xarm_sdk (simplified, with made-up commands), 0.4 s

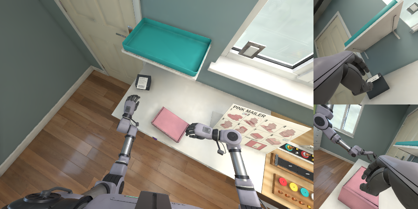R 306 -188 944, -10 43 -90, 37 85 37, 11, tips 15 34 125, 22 60 125, 5 60 125, -12 61 121, -31 62 109. L 520 185 900, 79 -20 -58, -59 2 -81, 28, tips 15 -25 124, 22 -68 125, 5 -68 126, -13 -69 121, -33 -69 109. Base. Head 7 69. Camera 215 7 1644, 36 4 -93, 12 -99 0
right.set_servo_cartesian([306.3, -187.5, 943.6, 157.5, -14.0, 162.6])
right.set_gripper_position(101)
right.move_thumb(15.0, 33.8, 124.6)
right.move_index(21.6, 60.0, 125.3)
right.move_middle(5.0, 60.4, 125.4)
right.move_ring(-12.0, 60.5, 121.4)
right.move_little(-31.2, 62.1, 109.1)
left.set_servo_cartesian([520.2, 184.6, 899.9, -125.7, -5.9, -100.3])
left.set_gripper_position(247)
left.move_thumb(15.2, -25.2, 124.2)
left.move_index(22.4, -68.1, 125.3)
left.move_middle(5.0, -68.2, 125.7)
left.move_ring(-12.7, -68.6, 121.4)
left.move_little(-32.7, -69.4, 109.1)
base.move(0.0, 0.0, 0.0)
head.move(6.9, 68.8)

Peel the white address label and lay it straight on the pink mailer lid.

right.set_servo_cartesian([306.3, -187.6, 943.6, 157.6, -14.0, 162.4])
right.set_gripper_position(104)
right.move_thumb(15.1, 33.3, 124.8)
right.move_index(21.5, 60.2, 125.4)
right.move_middle(5.0, 60.2, 125.3)
right.move_ring(-12.3, 60.8, 121.4)
right.move_little(-31.1, 62.0, 109.1)
left.set_servo_cartesian([565.9, 188.9, 878.7, -123.6, -5.8, -100.1])
left.set_gripper_position(250)
left.move_thumb(15.2, -25.0, 124.2)
left.move_index(22.3, -68.3, 125.4)
left.move_middle(5.0, -68.7, 125.6)
left.move_ring(-13.1, -68.5, 121.4)
left.move_little(-32.6, -69.2, 109.1)
base.move(0.0, -0.1, 0.0)
